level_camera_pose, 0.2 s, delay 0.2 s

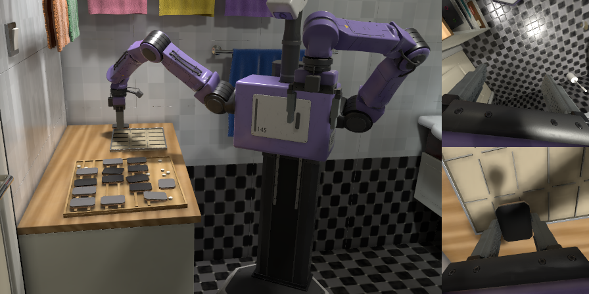R -419 530 1815, 0 100 0, 19 0 -98, 52. L 229 279 1028, 0 100 0, 92 0 -39, 94. Base. Camera 597, 1 33 95, 100 -3 0
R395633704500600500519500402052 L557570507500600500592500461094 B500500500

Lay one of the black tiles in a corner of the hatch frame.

R392638721499600501519501402044
